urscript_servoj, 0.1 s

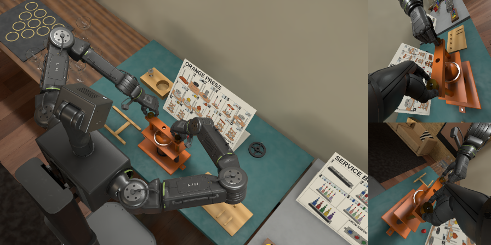R joints 99 45 -112 112 115 -43 -45, 448 -73 238, -1 0 -100, -11 99 0, 11, tips 10 23 104, 13 56 105, 6 37 54, -8 33 50, -18 33 45. L joints 109 49 -124 128 65 -34 36, 448 88 238, -1 1 -100, -57 82 1, 11, tips 14 -23 104, 12 -57 105, 6 -37 54, -8 -33 50, -18 -33 44. Torso joints 800. Base. Camera -141 -567 1622, 41 32 -85, 68 -73 5
servoj([1.7200, 0.7937, -1.9463, 1.9555, 2.0114, -0.7568, -0.7832]) # right
rq_move(220) # right
set_thumb([0.010, 0.023, 0.104]) # right
set_index([0.013, 0.056, 0.105]) # right
set_middle([0.006, 0.037, 0.054]) # right
set_ring([-0.008, 0.033, 0.050]) # right
set_little([-0.018, 0.033, 0.045]) # right
servoj([1.8974, 0.8509, -2.1615, 2.2280, 1.1278, -0.5997, 0.6220]) # left
rq_move(221) # left
set_thumb([0.014, -0.023, 0.104]) # left
set_index([0.012, -0.057, 0.105]) # left
set_middle([0.006, -0.037, 0.054]) # left
set_ring([-0.008, -0.033, 0.050]) # left
set_little([-0.018, -0.033, 0.044]) # left
set_torso([0.800])
set_base([0.000, 0.000, 0.0000])

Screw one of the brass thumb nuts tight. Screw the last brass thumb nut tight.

servoj([1.8142, 0.8133, -2.0584, 2.0514, 1.8210, -0.6000, -0.4082]) # right
rq_move(255) # right
set_thumb([0.019, 0.061, 0.084]) # right
set_index([0.021, 0.018, 0.082]) # right
set_middle([0.006, 0.037, 0.053]) # right
set_ring([-0.008, 0.034, 0.049]) # right
set_little([-0.017, 0.033, 0.044]) # right
servoj([1.8816, 0.8557, -2.1415, 2.1536, 1.4779, -0.5359, 0.0923]) # left
rq_move(255) # left
set_thumb([0.018, -0.062, 0.083]) # left
set_index([0.020, -0.019, 0.083]) # left
set_middle([0.005, -0.037, 0.053]) # left
set_ring([-0.008, -0.034, 0.049]) # left
set_little([-0.018, -0.034, 0.044]) # left
